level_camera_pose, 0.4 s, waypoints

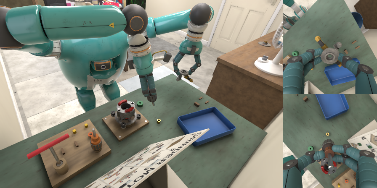R 54 343 425, 28 96 0, 2 0 -100, 13, tips 0 -18 129, 12 12 132, -12 11 131. L 216 368 606, -1 100 -1, 100 0 -3, 35, tips 0 27 146, 12 -24 146, -12 -26 147. Base. Camera 526, 4 65 76, 100 -7 0
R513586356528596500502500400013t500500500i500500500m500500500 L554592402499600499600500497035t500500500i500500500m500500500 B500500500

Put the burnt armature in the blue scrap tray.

R547595353567574502502500400000t500512493i500488493m500489493 L554592402499600499600500497020t500488497i500508498m500508498
